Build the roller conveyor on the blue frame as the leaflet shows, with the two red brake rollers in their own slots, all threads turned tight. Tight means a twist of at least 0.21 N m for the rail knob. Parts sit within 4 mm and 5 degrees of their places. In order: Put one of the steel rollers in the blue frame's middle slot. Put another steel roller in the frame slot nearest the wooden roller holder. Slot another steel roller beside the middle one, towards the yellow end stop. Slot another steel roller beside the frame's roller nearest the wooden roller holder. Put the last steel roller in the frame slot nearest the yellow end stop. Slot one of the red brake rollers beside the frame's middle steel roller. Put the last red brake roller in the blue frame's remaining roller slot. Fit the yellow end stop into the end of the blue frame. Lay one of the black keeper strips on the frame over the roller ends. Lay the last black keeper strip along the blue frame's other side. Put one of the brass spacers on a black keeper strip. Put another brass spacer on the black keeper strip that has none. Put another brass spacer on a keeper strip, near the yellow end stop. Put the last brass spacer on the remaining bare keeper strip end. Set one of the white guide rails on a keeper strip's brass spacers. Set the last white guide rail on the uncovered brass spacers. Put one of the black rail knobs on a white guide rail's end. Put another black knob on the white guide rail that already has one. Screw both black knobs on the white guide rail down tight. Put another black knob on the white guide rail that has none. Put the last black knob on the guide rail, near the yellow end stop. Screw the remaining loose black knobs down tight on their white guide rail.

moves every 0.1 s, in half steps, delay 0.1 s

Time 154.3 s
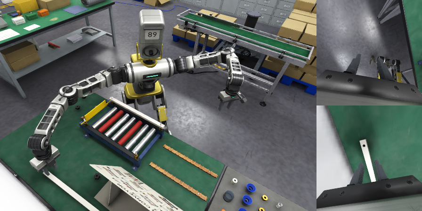C545 R380736360495600492551510585032e393680435 L607709455500600500406500466048e615661526

R499502494
hold
hold
hold
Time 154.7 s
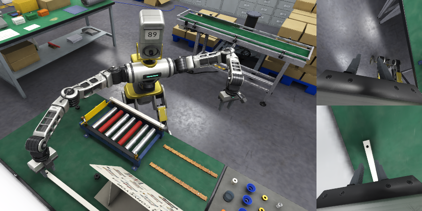C545 R380736359494599491550511586032e394680435 L607709455500600500406500466048e615661526

hold
R500500498
hold
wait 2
R512538491500500498500
